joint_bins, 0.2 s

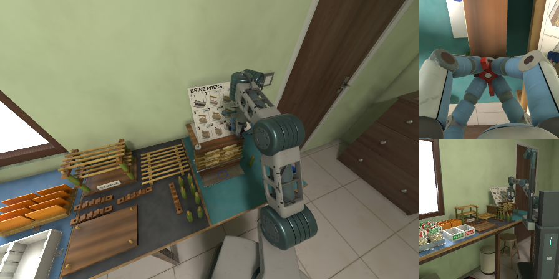R joints -15 -29 28 61 61 90 -14, 555 281 233, 0 0 -100, 100 -4 0, 17, tips 0 -19 157, 17 0 157, 0 16 156, -18 0 154. Torso joints 595. Base. Head 25 45. Camera 14 198 707, 64 30 -71, 42 -91 0

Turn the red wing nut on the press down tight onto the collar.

119 140 128 129 132 128 154 3 128 128 128 127 128 129 128 129 129 127 128 130 128 128 128 128 128 128
